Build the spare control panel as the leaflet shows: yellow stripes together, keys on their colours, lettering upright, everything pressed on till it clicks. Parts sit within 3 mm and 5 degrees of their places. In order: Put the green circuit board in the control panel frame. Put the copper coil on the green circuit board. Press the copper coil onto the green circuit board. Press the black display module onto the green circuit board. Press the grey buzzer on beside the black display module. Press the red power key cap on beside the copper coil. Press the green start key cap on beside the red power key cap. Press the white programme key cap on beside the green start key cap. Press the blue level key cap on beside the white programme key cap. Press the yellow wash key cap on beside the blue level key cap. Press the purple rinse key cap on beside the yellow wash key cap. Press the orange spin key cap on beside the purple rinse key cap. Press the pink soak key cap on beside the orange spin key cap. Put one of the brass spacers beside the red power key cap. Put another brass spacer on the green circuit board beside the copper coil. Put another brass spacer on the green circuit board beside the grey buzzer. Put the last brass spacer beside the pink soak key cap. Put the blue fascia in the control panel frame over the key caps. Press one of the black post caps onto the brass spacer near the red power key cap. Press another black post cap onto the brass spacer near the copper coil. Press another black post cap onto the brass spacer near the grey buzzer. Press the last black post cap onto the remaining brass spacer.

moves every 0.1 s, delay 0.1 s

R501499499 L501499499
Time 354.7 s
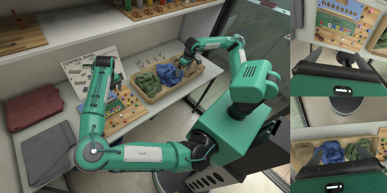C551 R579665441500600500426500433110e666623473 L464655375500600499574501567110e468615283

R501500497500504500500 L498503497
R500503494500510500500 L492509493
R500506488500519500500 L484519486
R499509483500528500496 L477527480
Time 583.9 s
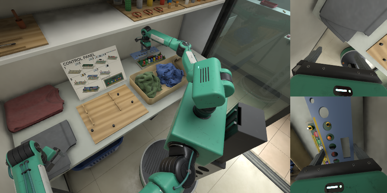C551 R514703549501600499445501584093e587652492 L407683287500600500541500591110e468631215

hold
R500499499
hold
hold
hold
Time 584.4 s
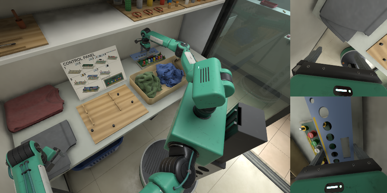C551 R513708551500600500445500584093e585653492 L407683287500600500541500591110e468631215

R500498498
R499498497
hold
hold
hold
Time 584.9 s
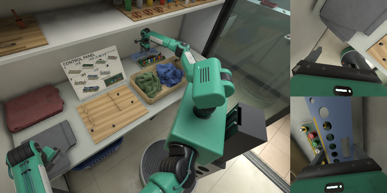C551 R513708551500600500445500584093e585653492 L407683287500600500541500591110e468631215

R508499496
R516499494
R526498490
R533498487500500501500
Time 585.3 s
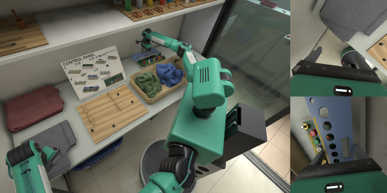C551 R517708550500600500445500584093e589653492 L407683287500600500541500591110e468631215

R536499486
R533501487
R523503490
R514505494
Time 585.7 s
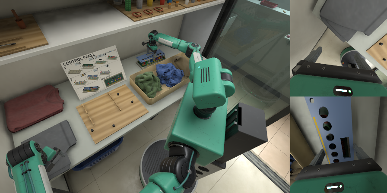C551 R530709545500600501445499584093e606653492 L407683287500600500541500591110e468631215

R506503497
hold
hold
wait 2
R501501500
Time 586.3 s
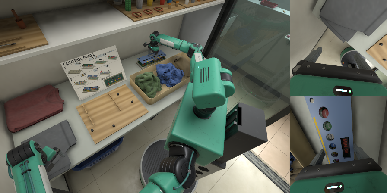C551 R533710544500600500445500584093e610653491 L407683287500600500541500591110e468631215

R501504500
R501506499
R500508499
R501508499
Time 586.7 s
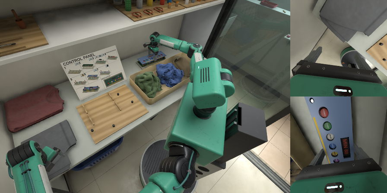C551 R533713544500600500445500584093e610654491 L407683287500600500541500591110e468631215

R501507499
hold
hold
R500500499
